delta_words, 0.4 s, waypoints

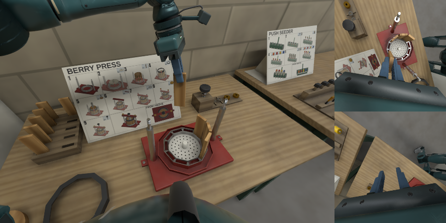R 526 207 302, 0 100 0, -39 0 -92, 33. L 39 211 379, 26 96 -7, -22 -1 -97, 9. Base. Head 5 43. Camera 491, 0 68 73, 100 0 0

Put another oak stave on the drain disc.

R right 0 L right 44 down 87 near 3 cw 3 tipright 1 close 9
